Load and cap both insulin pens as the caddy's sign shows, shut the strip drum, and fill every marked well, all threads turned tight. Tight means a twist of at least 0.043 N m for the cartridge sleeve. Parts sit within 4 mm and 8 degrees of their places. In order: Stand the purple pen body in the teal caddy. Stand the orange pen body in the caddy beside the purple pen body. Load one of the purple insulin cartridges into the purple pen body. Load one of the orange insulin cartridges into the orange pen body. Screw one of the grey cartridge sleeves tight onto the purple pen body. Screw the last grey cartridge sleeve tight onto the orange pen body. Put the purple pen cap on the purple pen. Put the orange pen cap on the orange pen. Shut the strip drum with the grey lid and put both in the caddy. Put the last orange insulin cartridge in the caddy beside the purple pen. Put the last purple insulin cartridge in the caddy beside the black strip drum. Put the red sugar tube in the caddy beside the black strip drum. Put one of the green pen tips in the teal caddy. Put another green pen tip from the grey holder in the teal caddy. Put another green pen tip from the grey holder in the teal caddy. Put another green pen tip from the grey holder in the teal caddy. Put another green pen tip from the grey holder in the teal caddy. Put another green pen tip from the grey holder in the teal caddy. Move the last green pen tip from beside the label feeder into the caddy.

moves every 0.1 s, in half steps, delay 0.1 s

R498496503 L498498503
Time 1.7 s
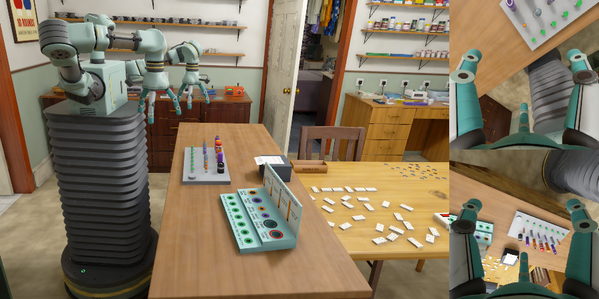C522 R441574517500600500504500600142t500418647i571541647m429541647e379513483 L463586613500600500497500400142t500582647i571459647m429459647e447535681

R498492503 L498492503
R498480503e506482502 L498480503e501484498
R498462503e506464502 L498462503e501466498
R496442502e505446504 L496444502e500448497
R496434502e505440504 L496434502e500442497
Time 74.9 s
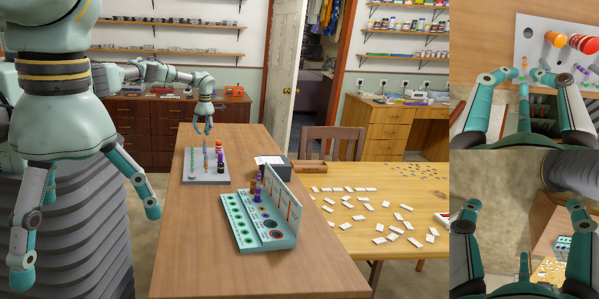C522 R460551322500600500517500598142t500418647i571541647m429541647e394490296 L479618602500600500568500427023t500519646i517491647m483490646e419544568

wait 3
L497496498
hold
hold
L498504499
L498514499
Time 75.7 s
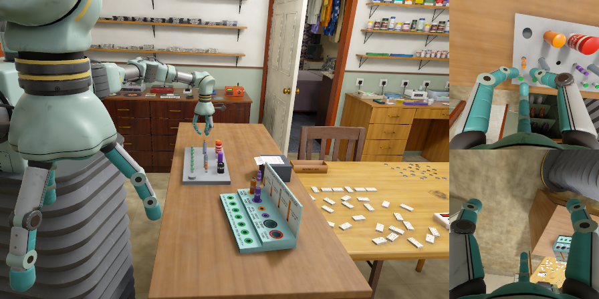C522 R460551322500600500517500598142t500418647i571541647m429541647e394490296 L479618602500600500568500427023t500519646i517491647m483490646e419544568

L498530499
L498540499
L498548499503500500500
L498548499t500496500i496502500m503502500
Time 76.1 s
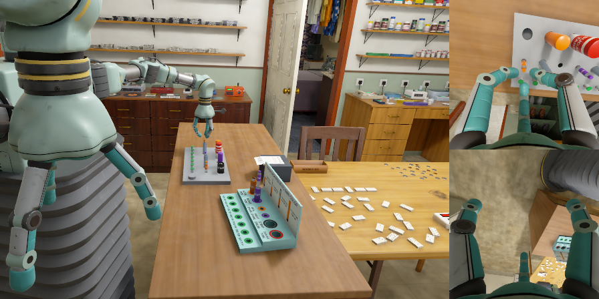C522 R460551322500600500517500598142t500418647i571541647m429541647e394490296 L479624602500600500568500427023t500520646i517491647m483490646e422544567

L498540499t500495500i495502500m508505500
L498528499t500495500i495502500m503502500
L496514499t500495500i495502500m504502500
L497504498t500495500i496503500m503502500
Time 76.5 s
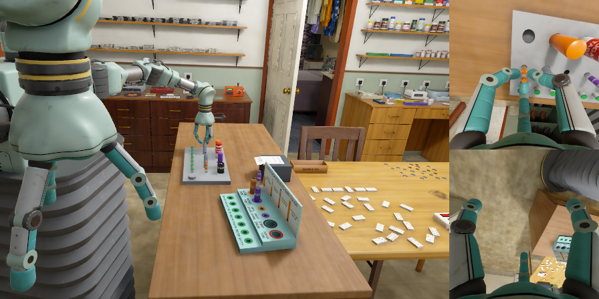C522 R460551322500600500517500598142t500418647i571541647m429541647e394490296 L479631602500600501568501427013t500515646i513492647m488493646e424545566

Lt500498499i496502498m504502499
Lt500495497i492505495m508505496
Lt500493495i489506493m511506493
Li490506494
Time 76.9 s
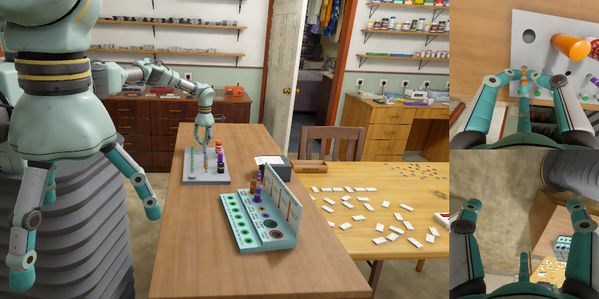C522 R460551322500600500517500598142t500418647i571541647m429541647e394490296 L479632602500600501568500427008t500512646i510494646m490494646e424545566

hold
L498494499t500493497i491505495m509505495
L498480499
L497462498
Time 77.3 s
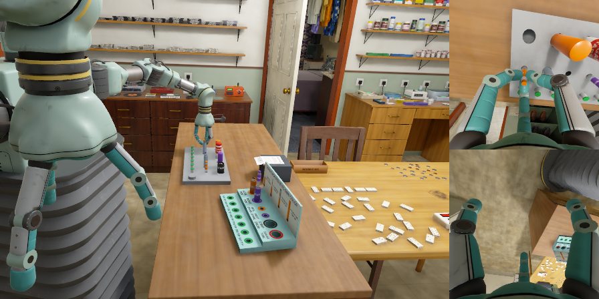C522 R460551322500600500517500598142t500418647i571541647m429541647e394490296 L479632602500600501568500427007t500512645i510495646m490495646e424545566

L498438496
L498418493
L505402481500498500500
L512394466
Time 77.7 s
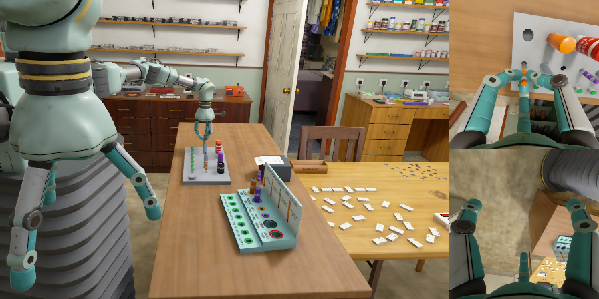C522 R460551322500600500517500598142t500418647i571541647m429541647e394490296 L479621602500600501568500427007t500512646i510495646m490495646e419544568

L524400445500496500500
L532416428500494500500
L542440406500494500500
L550458389499492502500
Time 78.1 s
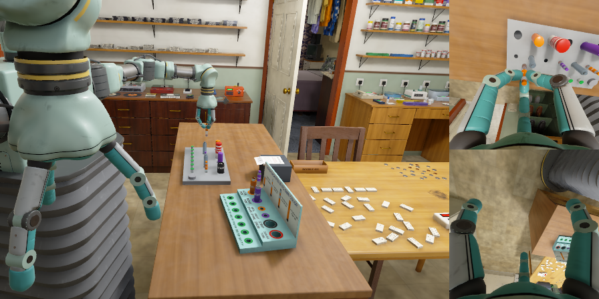C522 R460551322500600500517500598142t500418647i571541647m429541647e394490296 L484606592501600501570500429007t500512646i510495646m490495646e417542568

L554476377499492502500
L556486371499492502500
L556492371500492500500
L556494371498492499500
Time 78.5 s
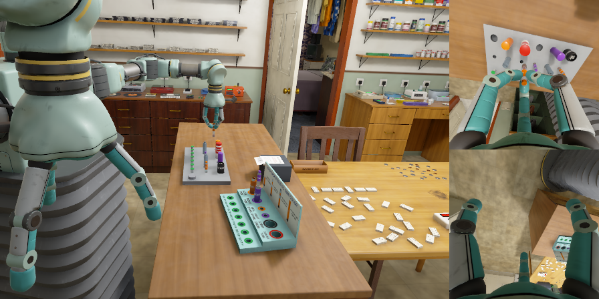C522 R460551322500600500517500598142t500418647i571541647m429541647e394490296 L493602572500600501573501432007t500512646i510495646m490495646e424541567

Re504500501 L556496371498490499500e569488478
L556498371498490499500
L558496372500490500500
L558496372500492500500
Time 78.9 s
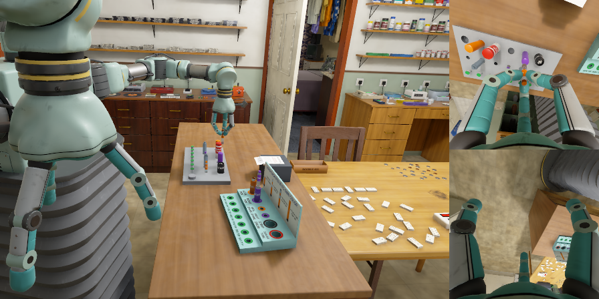C522 R460551322500600500517500598142t500418647i571541647m429541647e394490296 L504602550500600500577500436007t500512646i510495646m490495646e436539562

L556498371500492500500
L556498371498492499500
L556498371498492499500
L558498372498492499500
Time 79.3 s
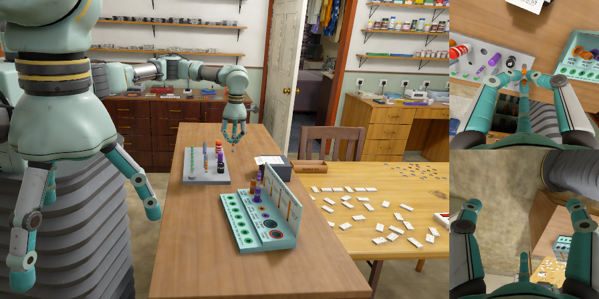C522 R460551322500600500517500598142t500418647i571541647m429541647e394490296 L513602530500600501580501440007t500512646i509494646m491495646e447538557

L555504375500492500500
L555510380500492500500i492507495
L546516394500492500500
L538518410498494499500
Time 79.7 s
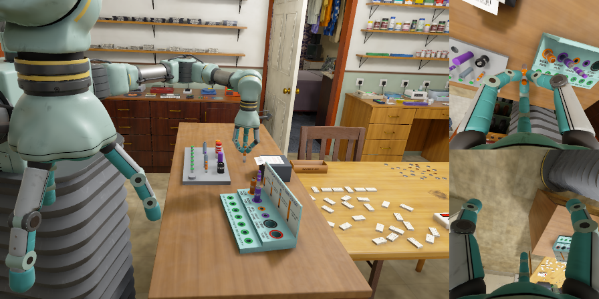C522 R460551322500600500517500598142t500418647i571541647m429541647e394490296 L524603506500600501583501444007t500512646i510494646m491495646e466539542

L528516433498494499500
L519514454
L510510475
hold
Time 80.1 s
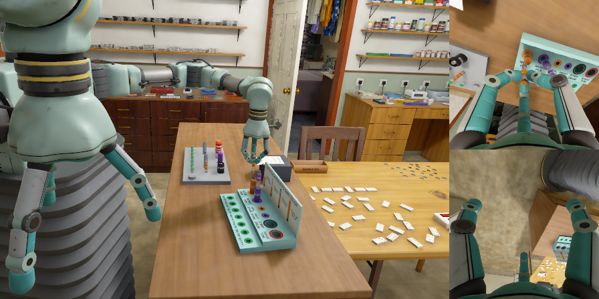C522 R460551322500600500517500598142t500418647i571541647m429541647e394490296 L529606495500600500585501447007t500512646i510494646m491495645e471541536

hold
Li493508495
hold
hold
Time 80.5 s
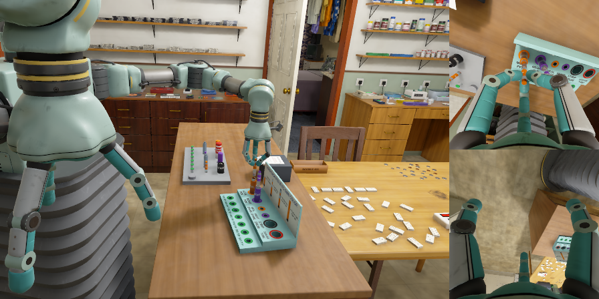C522 R460551322500600500517500598142t500418647i571541647m429541647e394490296 L530607494500600500585500447007t500512646i510494646m491495645e472541535

hold
hold
L498498503
hold
hold
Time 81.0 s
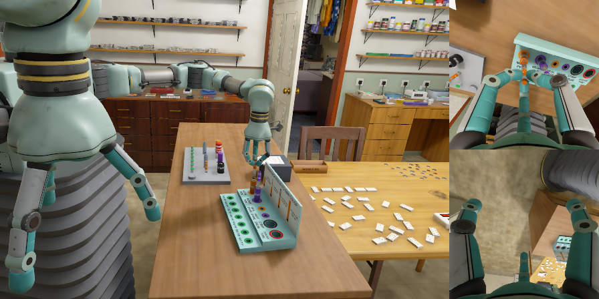C522 R460551322500600500517500598142t500418647i571541647m429541647e394490296 L530607494500600500585500447007t500512646i510495646m491495645e472541535

hold
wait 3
L496500499501500498500
L493504499502500494500
L493508499503500492500
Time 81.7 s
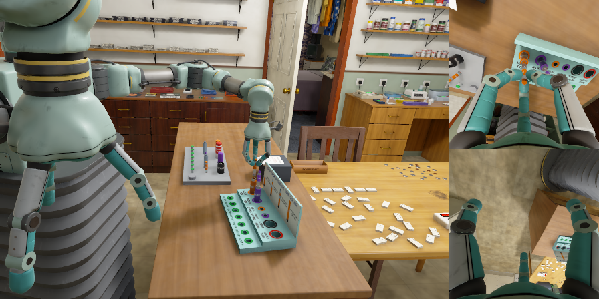C522 R460551322500600500517500598142t500418647i571541647m429541647e394490296 L530607494501600501585500447007t500512646i510495646m491495645e472542535

L494510501
L496510499
L497512500t501492496m507505496
L497512500
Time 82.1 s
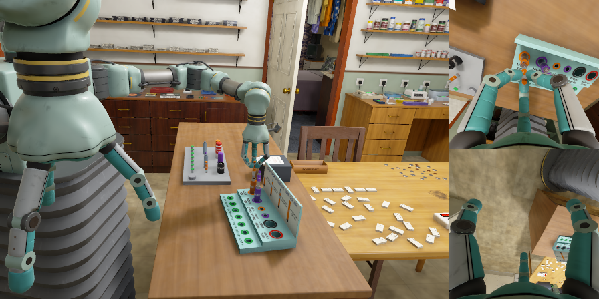C522 R460551322500600500517500598142t500418647i571541647m429541647e394490296 L529610494503600502585498447007t500512646i510495646m491495645e471543536

L499512502
L497510500
L497498500
hold
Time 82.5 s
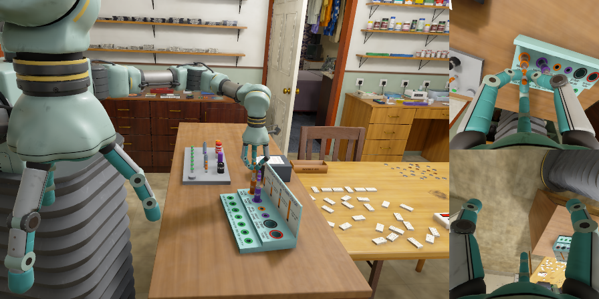C522 R460551322500600500517500598142t500418647i571541647m429541647e394490296 L529611494503600502585498447007t500512646i510495646m491495645e471544536

hold
hold
hold
hold
L497500500
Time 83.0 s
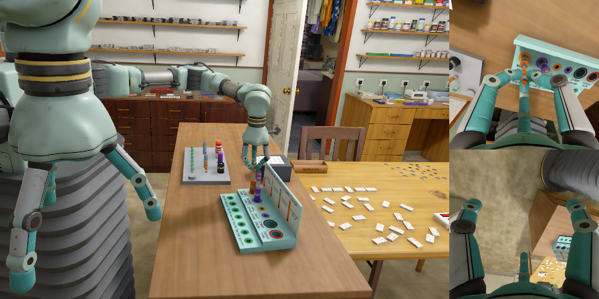C522 R460551322500600500517500598142t500418647i571541647m429541647e394490296 L529611494503600502585498447007t500512646i510495646m491495645e471543536

L497504500t501487493i487511491m513509491
L499508502t501484491i484513488m516511488
L497510500t501484491i483513488m516511488
L497512500t501484491i483513488m516511489
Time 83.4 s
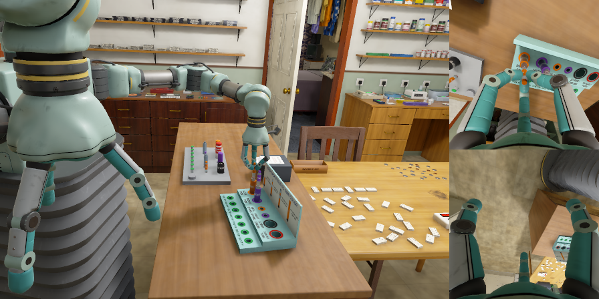C522 R460551322500600500517500598142t500418647i571541647m429541647e394490296 L529611494503600502585498447006t500512646i510495646m492496645e471544536

L497514500t501483490i482514487m517511488
Lt501483490
Lt501483490i481514486
Lt501483490
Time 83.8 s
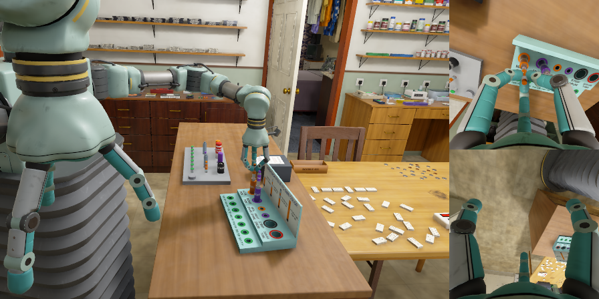C522 R460551322500600500517500598142t500418647i571541647m429541647e394490296 L529612494504600502585498447005t500511645i510495645m492496644e472544536

L496508502t501483490m518512487
Lt501482490
hold
L496504502t501482490i480515485
L498500503t501487493i485511490m514509491
Lt500495498i495504497m505503497
L498500503500502500500t500501500i501500500m499500500
Lt500502500i502499500m498499500
L496500502500502500500t500503500i502499500m498499500
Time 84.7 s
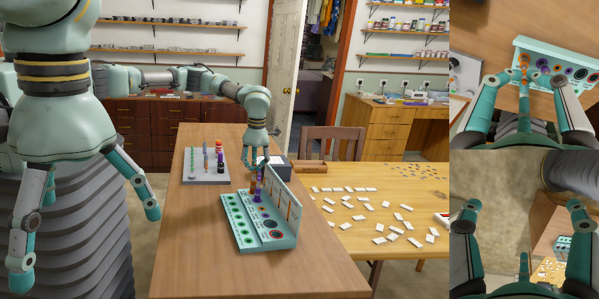C522 R460551322500600500517500598142t500418647i571541647m429541647e394490296 L530612494504600502584498446008t500513646i511494646m491495645e472544536

L497496500
L497488500
L497474500i502499500m498499500
L497462500t500504500i504497500m494496501
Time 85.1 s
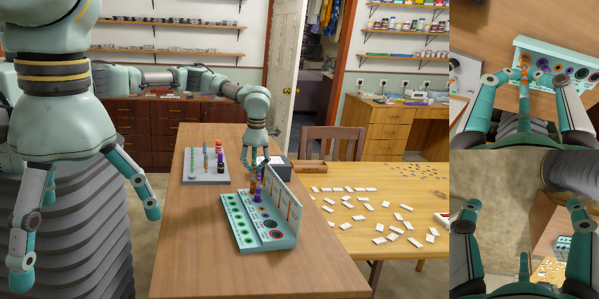C522 R460551322500600500517500598142t500418647i571541647m429541647e394490296 L529612494503600502584498446012t500515646i513494646m489494645e472544536

L496442502t500507501i507496501m492495502
L492426507i506496501
L487414520m495497501
L480414535t500502500
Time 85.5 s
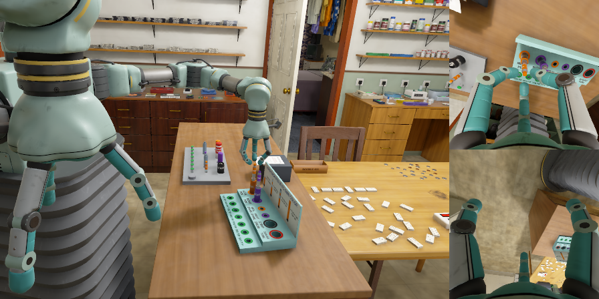C522 R460551322500600500517500598142t500418647i571541647m429541647e394490296 L529604494504600502584498446025t500521647i518490646m483490646e471540537

L469428555
L461448571499500502500
L452476590
L446498603
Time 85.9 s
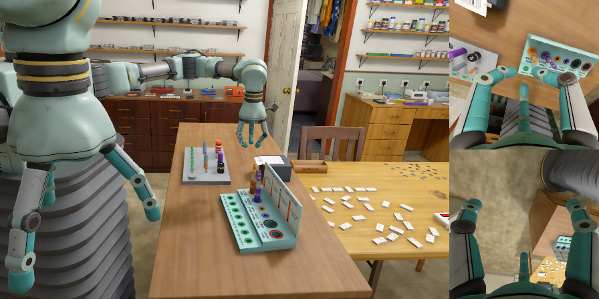C522 R460551322500600500517500598142t500418647i571541647m429541647e394490296 L524590504504600501584498446030t500523647i520489647m480489647e462533545

L439516612
L439522615
L438526614500498503500
L439526612
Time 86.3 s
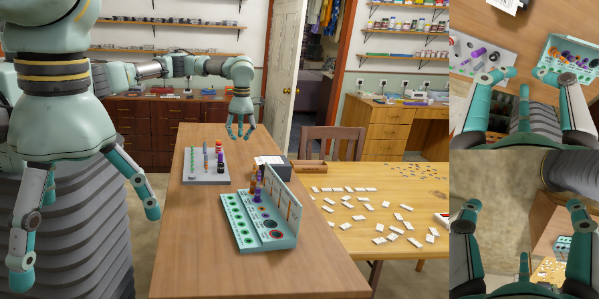C522 R460551322500600500517500598142t500418647i571541647m429541647e394490296 L514593523503600501584498446030t500523647i520489647m480489647e448536556

L439526612
L440526614
L440526614
L439526612499500502500
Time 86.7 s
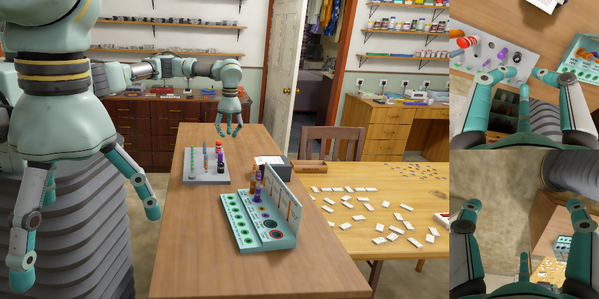C522 R460551322500600500517500598142t500418647i571541647m429541647e394490296 L504598543502600501584499446030t500523647i520489647m480489647e434539563

L439526612
L439526612
L440526611
L440528611
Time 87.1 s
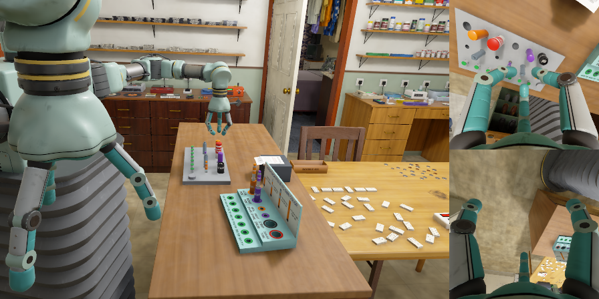C522 R460551322500600500517500598142t500418647i571541647m429541647e394490296 L494603563501600500584499446030t500523647i520489647m480489647e422542567

L442536605502500501500
L447542599
L454546584
L464544568500498500500
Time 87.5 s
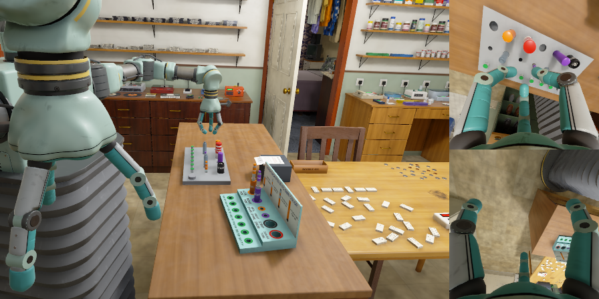C522 R460551322500600500517500598142t500418647i571541647m429541647e394490296 L485610581500600500584500446030t500523647i520489647m480489647e415543568

L471540549
L481532531
L488520516
hold
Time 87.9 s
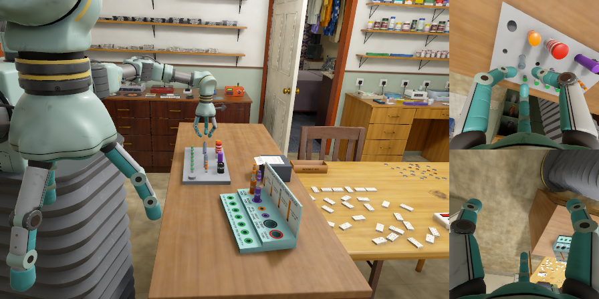C522 R460551322500600500517500598142t500418647i571541647m429541647e394490296 L480617589500600499585500447030t500523647i520489647m480489647e414543569

hold
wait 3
L498496496
hold
hold
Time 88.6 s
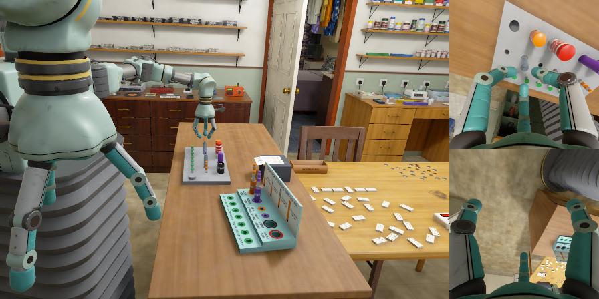C522 R460551322500600500517500598142t500418647i571541647m429541647e394490296 L480618590500600500585500447030t500523647i520489647m480489647e414543569

L498496496
hold
hold
hold
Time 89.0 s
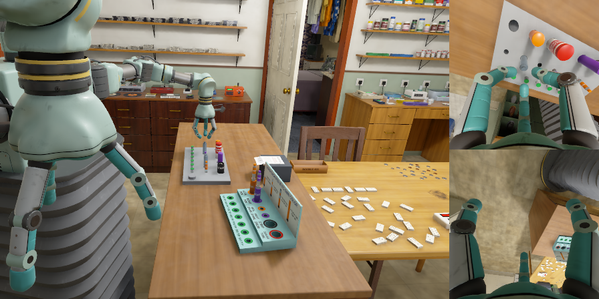C522 R460551322500600500517500598142t500418647i571541647m429541647e394490296 L480618589500600500585500447030t500523647i520489647m480489647e414543569

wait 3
L498502499
L500510500502500501500
L500524500
L500532500
L498538499
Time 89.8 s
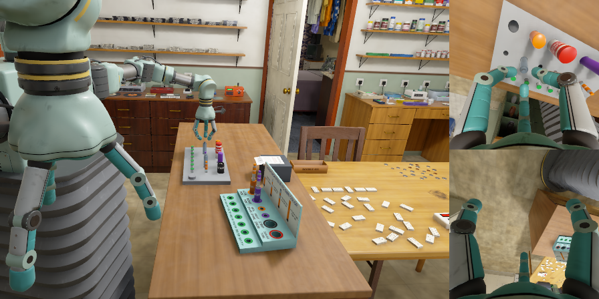C522 R460551322500600500517500598142t500418647i571541647m429541647e394490296 L481621590500600500585500447030t500523647i520489647m480489647e416543568

L498538499t500496500i496502500m504502500
L497532498t500491500i493504500m507504500
L496524499t500496499i494503498m506503498
Lt500498500i497501500m503502500
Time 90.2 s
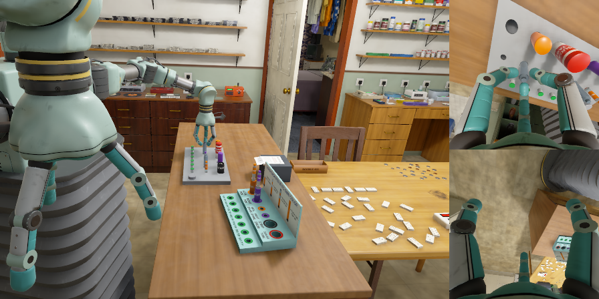C522 R460551322500600500517500598142t500418647i571541647m429541647e394490296 L481628590500600500585501447018t500517646i515492647m485491647e418544568

Lt500498499i497501499m503502499
L498498499t500492497i491505496m509505496
Lt500486494i484509491m516509491
Lt500486493i483510489m517510489
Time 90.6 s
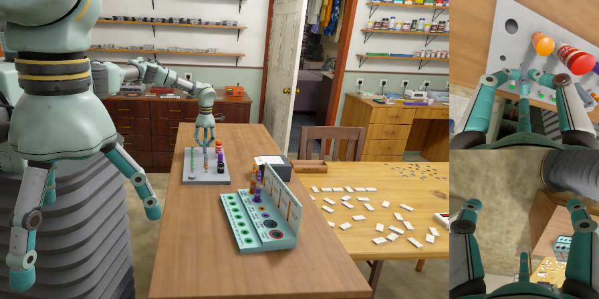C522 R460551322500600500517500598142t500418647i571541647m429541647e394490296 L481629590500600500585500447013t500515646i512493646m487493646e419544568

hold
hold
L497480498
L497462498
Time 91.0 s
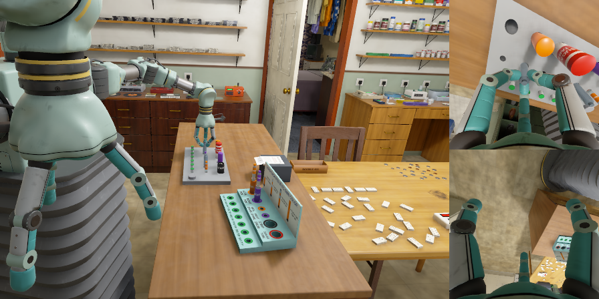C522 R460551322500600500517500598142t500418647i571541647m429541647e394490296 L481629590500600500585501447012t500514646i512493645m488493645e419544568

L501438493
L503420487
L511404470500496500500
L518398455500494500500
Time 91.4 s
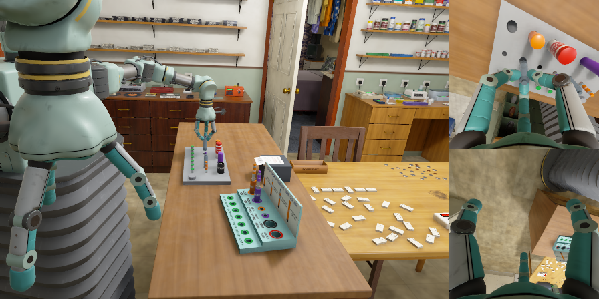C522 R460551322500600500517500598142t500418647i571541647m429541647e394490296 L481617588500600500585500447012t500514646i512493645m488493645e415543568

L529404434500490500500
L539416416500490500500
L546432396500486500500
L551446385499484502500
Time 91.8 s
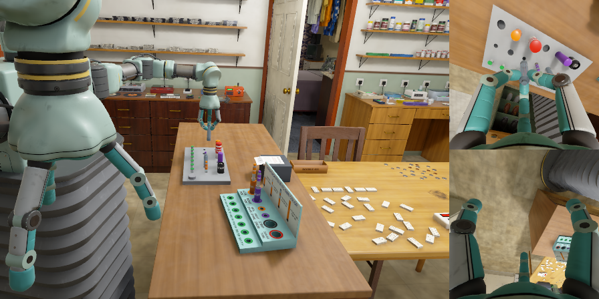C522 R460551322500600500517500598142t500418647i571541647m429541647e394490296 L488602575500600500588500453012t500514646i512493645m488493645e417541568

L556456378499484502500
L555462375499484502500
L557466374500484500500
L555468373500482500500
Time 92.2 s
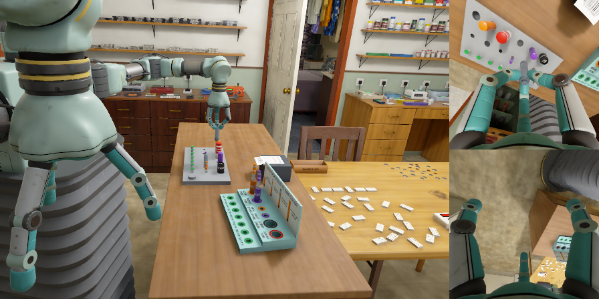C522 R460551322500600500517500598142t500418647i571541647m429541647e394490296 L498596554499600500592501462012t500514646i512493645m488493645e428541565

Re504500501 L557470374498482499500e586486466
L557472374498482499500
L557472374498484499500
L558472372500484500500
